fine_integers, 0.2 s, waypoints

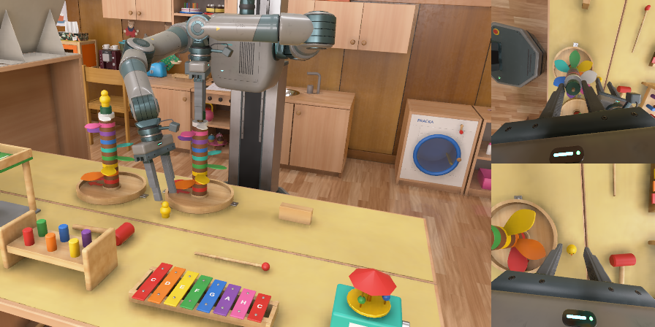R 756 65 83, 3 26 -97, 99 -10 0, 54. L 592 91 294, 0 0 -100, 93 36 0, 44. Base. Camera 1710 724 639, -86 -36 -37, -40 91 4
75634,6531,8296,-21910,-19822,-2867,5441,59240,9084,29416,17825,25858,10,4382,0,0,0

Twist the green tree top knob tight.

75642,6521,8295,-21912,-19822,-2868,5441,59227,9066,29413,8571,30226,-1,4382,-3,-3,-4
